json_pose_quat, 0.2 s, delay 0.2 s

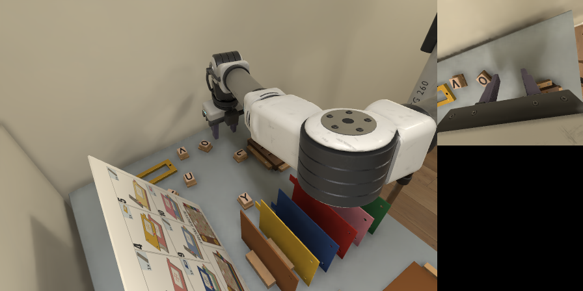R 513 -441 839, -3 -21 -98, -99 12 0, 46. Base. Camera 812 64 1350, -34 -63 -70, -83 55 -8
{"arm": {"position": [0.513, -0.441, 0.839], "rotation": [0.081, 0.658, -0.745, 0.069], "gripper": 0.046}, "base": [0.000, 0.000, 0.000]}

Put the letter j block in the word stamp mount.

{"arm": {"position": [0.580, -0.415, 0.853], "rotation": [0.022, 0.658, -0.753, 0.017]}}
